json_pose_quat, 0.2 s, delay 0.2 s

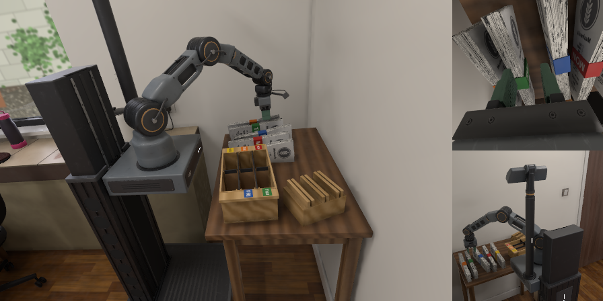R 463 412 139, 5 0 -100, -1 -100 0, 39. Base. Camera 437 -743 606, -15 86 -49, 99 10 -12
{"arm": {"position": [0.463, 0.412, 0.139], "rotation": [0.002, 1.000, -0.005, 0.024], "gripper": 0.039}, "base": [0.000, 0.000, 0.000]}

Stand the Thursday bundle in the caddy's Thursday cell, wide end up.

{"arm": {"position": [0.470, 0.441, 0.130], "rotation": [-0.003, 1.000, 0.006, 0.026]}}
